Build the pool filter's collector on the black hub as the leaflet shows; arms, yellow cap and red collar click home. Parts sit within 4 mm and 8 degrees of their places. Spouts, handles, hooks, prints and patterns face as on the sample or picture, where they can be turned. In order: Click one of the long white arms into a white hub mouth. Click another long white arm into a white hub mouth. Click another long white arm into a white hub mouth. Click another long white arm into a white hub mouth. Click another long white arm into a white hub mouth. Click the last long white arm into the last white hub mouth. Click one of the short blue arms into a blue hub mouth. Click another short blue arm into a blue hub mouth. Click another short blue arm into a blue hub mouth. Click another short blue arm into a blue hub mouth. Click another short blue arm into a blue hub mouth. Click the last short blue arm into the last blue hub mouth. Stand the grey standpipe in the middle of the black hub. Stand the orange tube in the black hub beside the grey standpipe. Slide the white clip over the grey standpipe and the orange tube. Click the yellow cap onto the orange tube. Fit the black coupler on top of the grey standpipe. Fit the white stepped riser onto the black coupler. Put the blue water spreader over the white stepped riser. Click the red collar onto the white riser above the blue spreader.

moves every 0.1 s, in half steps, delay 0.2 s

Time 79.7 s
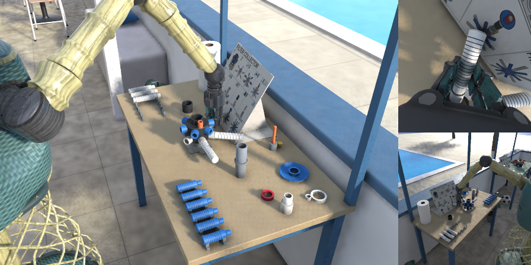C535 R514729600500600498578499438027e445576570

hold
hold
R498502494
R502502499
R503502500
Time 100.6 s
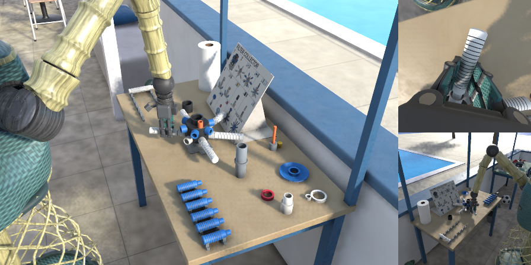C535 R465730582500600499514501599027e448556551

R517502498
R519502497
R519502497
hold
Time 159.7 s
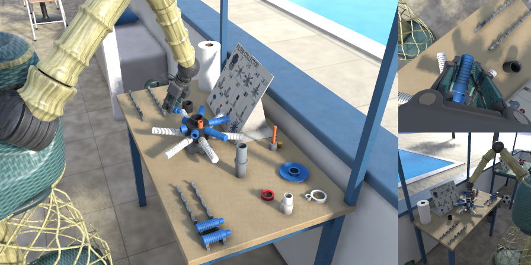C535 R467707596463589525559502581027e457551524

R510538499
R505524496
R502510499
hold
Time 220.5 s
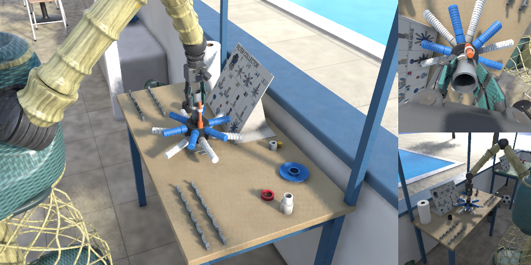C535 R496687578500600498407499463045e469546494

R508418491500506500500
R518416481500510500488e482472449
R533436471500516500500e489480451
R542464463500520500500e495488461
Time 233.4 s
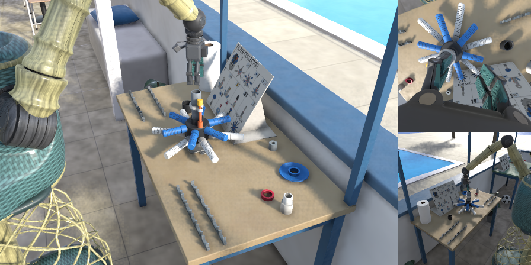C535 R494671596499600499506502600065e437536523

R484524570503426500500
R486530568500426500500
R484538567500428500500
R484546570500426500500
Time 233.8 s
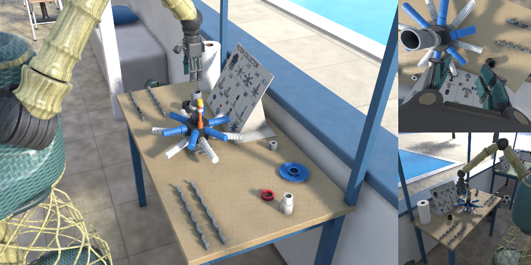C535 R492676609500600499458501591065e445542525

R484554570502426499500
R483564568503428500500
R484574567501428502500
R484582567500428500500
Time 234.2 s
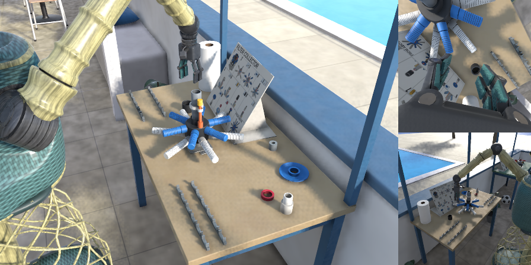C535 R488688626500600498413501549065e457558534

R484586570502426499500
R483584568503428500500e533594543
R486578560503434500500e529592539
R488574550502444499500e519582537
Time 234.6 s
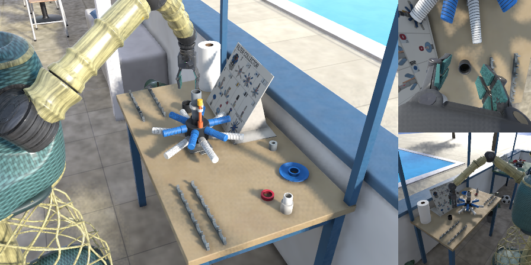C535 R485706641500600498400500495065e464578545

R491564535502462499500
R493554522502476499500
R498538510
R500524503
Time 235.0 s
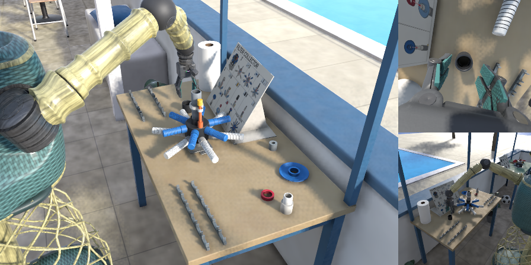C535 R483721649500600498407499464065e467593552

R500510500500500500500
hold
hold
hold
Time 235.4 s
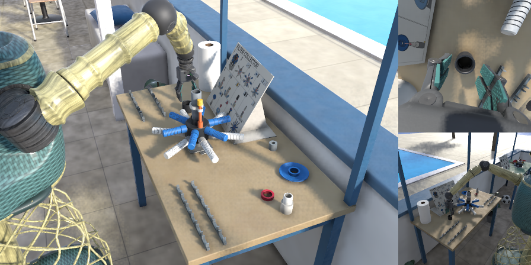C535 R483724649500600498407499463065e467596553

hold
R499508498
R497520500
R498538501
R500550500
R499552498
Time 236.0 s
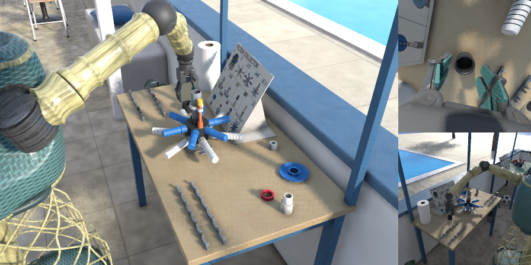C535 R482726649500600498407500463065e467597553

R500542500
R500530500
R499520498
R500508500
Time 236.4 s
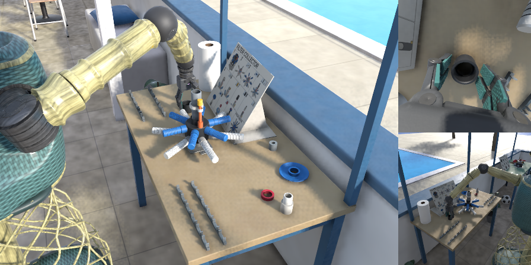C535 R482736649500600498407499463065e468604556

hold
R500498500503500500460
R498500501501500502460
R500500500500500500460
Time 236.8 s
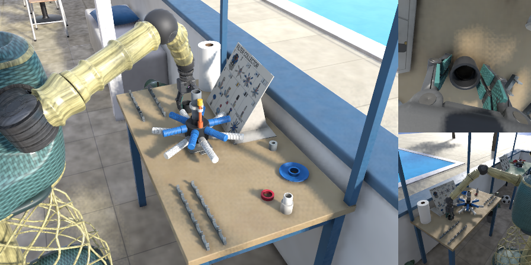C535 R482739649500600499407500463065e468605556

R499500498500500500460
R499500498500500500490
R500500500500500500490
R500500500500500500490
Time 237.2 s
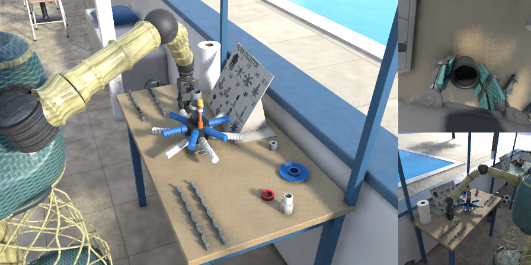C535 R482739649500600499407499463050e468605556

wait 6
R500502500
hold
hold
R500492500
R500480500
R500458497
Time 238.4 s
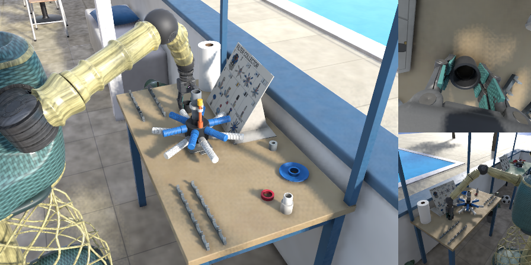C535 R482739649500600499407499463050e468605556

R501440489e504456478
R505430472e511444464
R509428452e513432451
R513418436e515420439
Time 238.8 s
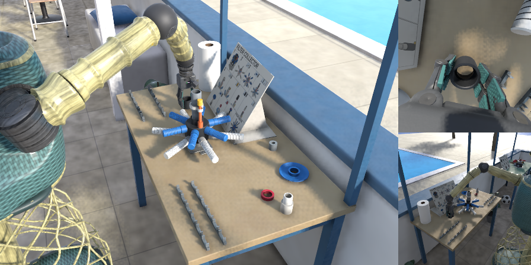C535 R483731648500600499407500463050e468599554

R513410427e515412429
R514406422e512414423
R512406420e510418417
R514406419
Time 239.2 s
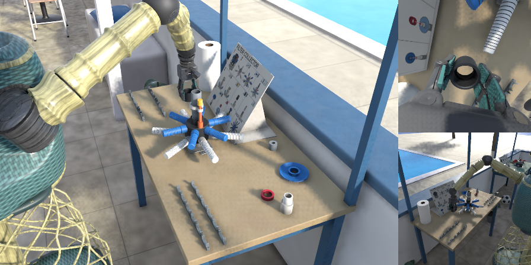C535 R485713635500600500407500463050e471581541

R514406419
R515406417
R515408417
R516412415e500444399
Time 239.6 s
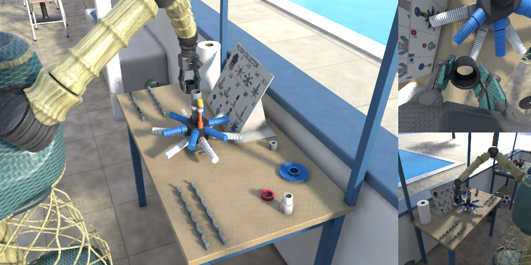C535 R489690616500600500407500463050e471560517

R517416413e500450399
R517428419498498501500e498458409
R515442426e495466419
R513464433e499478432
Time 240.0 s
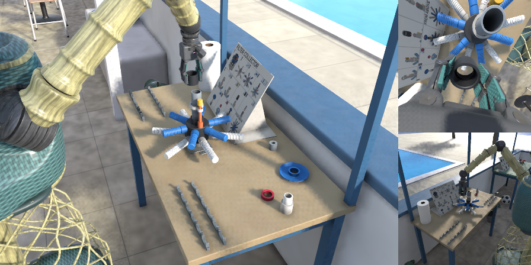C535 R491674600500600500407500463050e471550500

R511486440e501486443
R511506445e504494456
R510518454e506500468
R505522472e508504485
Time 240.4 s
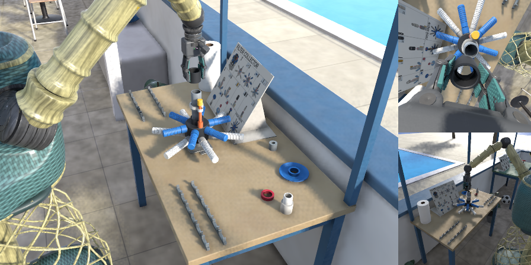C535 R494665584500600500407499463050e471544482

R502518490e504504499
R499512498e501502504
Re501502502
hold
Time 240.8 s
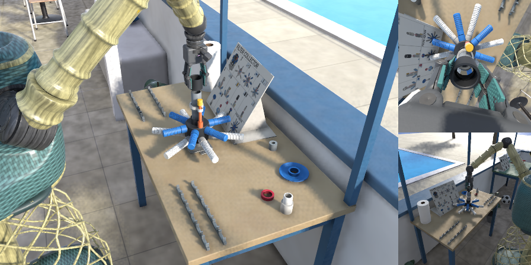C535 R496669578499600499407499463050e472545480

R500498500
hold
hold
hold
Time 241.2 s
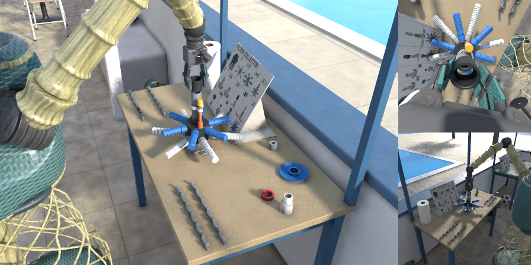C535 R496670578499600499407499463050e472545480

hold
R500508500
R500516500
R500520500
R500522500
R500522500
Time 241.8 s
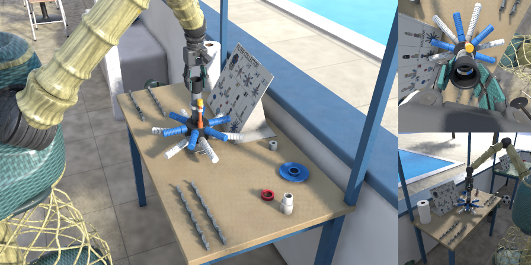C535 R496672578499600499407499463050e473546481

R500522500
R500524500
R500526500
R500522500
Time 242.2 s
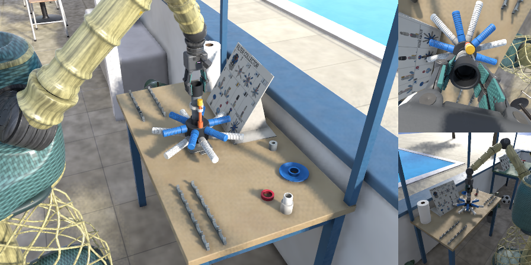C535 R496676578499600499407499463050e473547483

R500522500
R500524500
R500524500500500500500
hold
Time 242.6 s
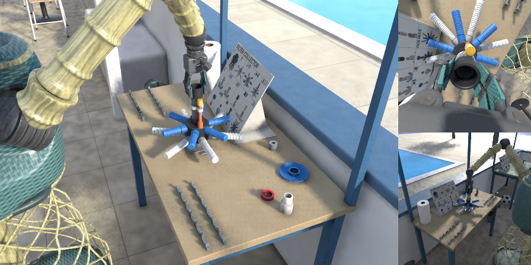C535 R496678578500600499407499462050e474548484

hold
R498526501
R498530501
R498532501
R500534500
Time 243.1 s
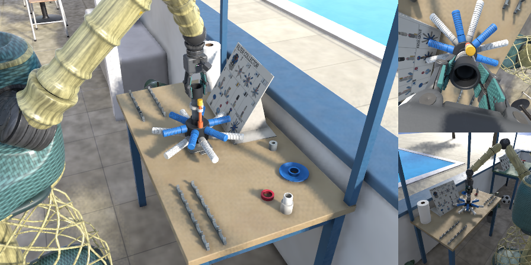C535 R496678578500600499407500462050e473548485

hold
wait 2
R500518500500500500516
R500504500
R500500500
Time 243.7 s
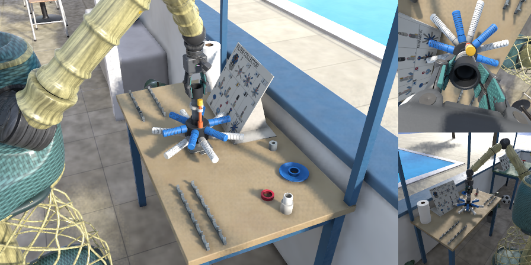C535 R496678578501600499407501462050e473547485

R497490500e505500490
R497484500
R500478500
R503462500
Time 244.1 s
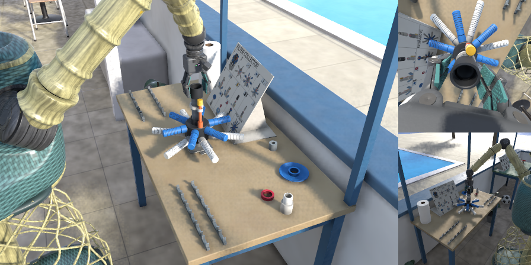C535 R495677578501600499407500462066e473547484

R505446493500500500478
R511448482
R520464474
R524480473
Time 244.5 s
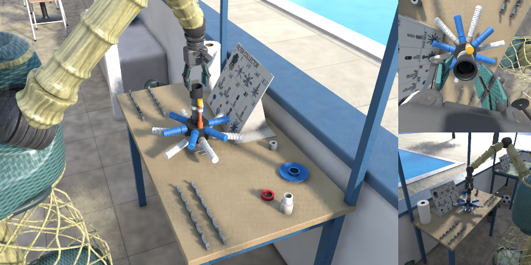C535 R497668576501600499407501463044e471544478

R525490470
R530494461
R542494447e513510448
R556502430e519516433
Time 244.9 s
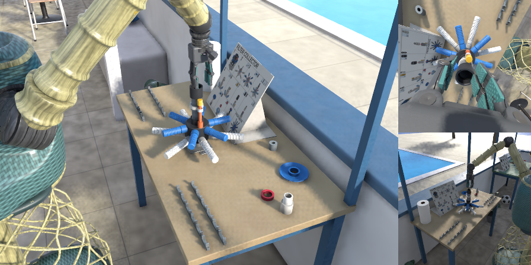C535 R503664569501600499407500462044e472544471

R568512417e520520429
R571520411e520524429
R570526410e522528431
R570534410
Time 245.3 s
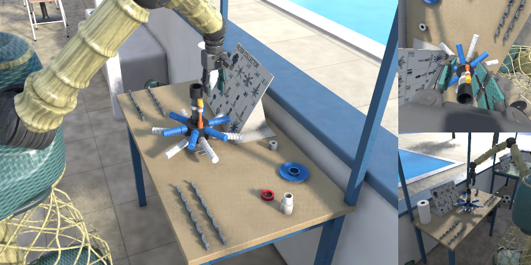C535 R517666552500600499407500462044e476548455

R573540410
R571546414
R567548415e524542445
R567550415
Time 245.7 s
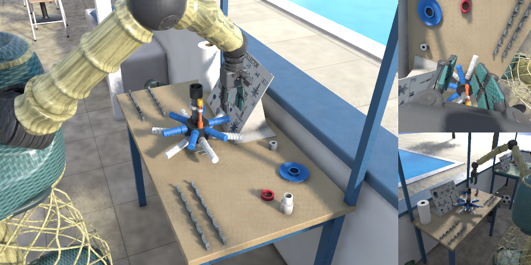C535 R532675532500600499407500462044e480555442

R567554415500502500500
R566558418
R566558418e521548460
R565554419e520550459
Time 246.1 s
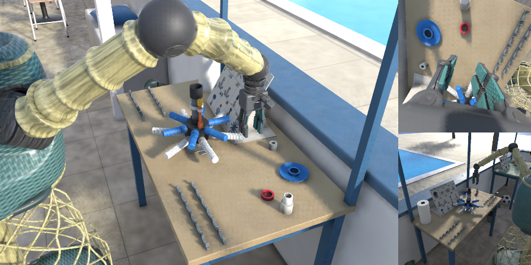C535 R545685515499600500407499463044e484563433

R564556418e519550464
R565556419499500498500e518550469
R563554421e517550471
R557550429e516546476
